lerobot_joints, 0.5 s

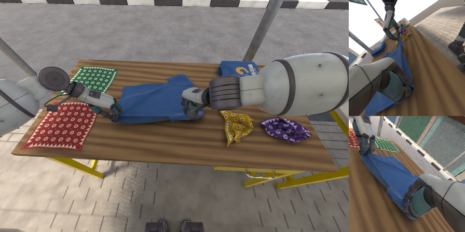R joints 113 51 -108 136 39 -63 74, 546 -69 914, 0 0 -100, 90 43 0, 0, tips 22 51 151, 30 70 154, 6 65 152. L joints 58 69 -45 113 99 -63 -53, 561 299 864, 0 1 -100, -13 99 1, 0, tips 22 -52 150, 30 -70 154, 7 -66 152. Torso joints 460. Base. Head 0 56. Camera 197 0 1406, 56 0 -83, 0 -100 0
{"right_j1.pos": 113.4, "right_j2.pos": 51.1, "right_j3.pos": -108.3, "right_j4.pos": 136.0, "right_j5.pos": 38.7, "right_j6.pos": -62.9, "right_j7.pos": 74.1, "right_grip.pos": 0, "right_thumb_x.pos": 22.1, "right_thumb_y.pos": 51.1, "right_thumb_z.pos": 151.2, "right_index_x.pos": 30.5, "right_index_y.pos": 70.2, "right_index_z.pos": 154.4, "right_middle_x.pos": 6.0, "right_middle_y.pos": 65.3, "right_middle_z.pos": 152.2, "left_j1.pos": 57.9, "left_j2.pos": 69.3, "left_j3.pos": -44.5, "left_j4.pos": 113.1, "left_j5.pos": 98.7, "left_j6.pos": -63.5, "left_j7.pos": -53.4, "left_grip.pos": 0, "left_thumb_x.pos": 22.0, "left_thumb_y.pos": -52.4, "left_thumb_z.pos": 150.1, "left_index_x.pos": 29.8, "left_index_y.pos": -69.6, "left_index_z.pos": 153.6, "left_middle_x.pos": 6.5, "left_middle_y.pos": -66.1, "left_middle_z.pos": 151.7, "t1.pos": 460.1, "forward.pos": 0.0, "left.pos": 0.0, "turn_left.pos": 0.0, "pan.pos": -0.1, "tilt.pos": 56.0}

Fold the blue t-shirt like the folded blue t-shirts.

{"right_j1.pos": 113.6, "right_j2.pos": 50.8, "right_j3.pos": -108.0, "right_j4.pos": 134.0, "right_j5.pos": 39.9, "right_j6.pos": -61.7, "right_j7.pos": 72.7, "right_grip.pos": 0, "right_thumb_x.pos": 24.6, "right_thumb_y.pos": 72.0, "right_thumb_z.pos": 142.3, "right_index_x.pos": 29.2, "right_index_y.pos": 53.3, "right_index_z.pos": 147.1, "right_middle_x.pos": 6.3, "right_middle_y.pos": 61.5, "right_middle_z.pos": 150.4, "left_j1.pos": 59.6, "left_j2.pos": 69.0, "left_j3.pos": -45.5, "left_j4.pos": 112.1, "left_j5.pos": 99.2, "left_j6.pos": -63.9, "left_j7.pos": -53.5, "left_grip.pos": 0, "left_thumb_x.pos": 24.5, "left_thumb_y.pos": -69.3, "left_thumb_z.pos": 142.9, "left_index_x.pos": 29.7, "left_index_y.pos": -54.8, "left_index_z.pos": 147.5, "left_middle_x.pos": 6.7, "left_middle_y.pos": -63.1, "left_middle_z.pos": 150.3, "t1.pos": 459.5, "forward.pos": 0.2, "left.pos": 0.0, "turn_left.pos": 0.0, "pan.pos": -0.1, "tilt.pos": 56.0}
